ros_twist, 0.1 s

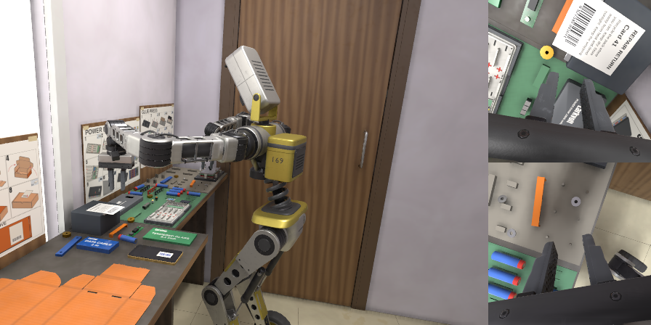R 383 -124 124, 28 -27 -92, -68 -74 1, 31. L 413 404 140, 0 -1 -100, 84 54 -1, 27. Base. Camera -473 1175 515, 44 -87 -23, -88 -46 7

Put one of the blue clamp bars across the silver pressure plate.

right_twist: {linear: {x: 0.000, y: 0.000, z: 0.000}, angular: {x: 0.00, y: 0.00, z: 0.00}}
right_gripper: {position: 0.031}
left_twist: {linear: {x: -0.028, y: 0.219, z: -0.051}, angular: {x: -0.01, y: 0.00, z: -0.10}}
left_gripper: {position: 0.027}
cmd_vel: {linear: {x: 0.000, y: 0.000}, angular: {z: 0.00}}
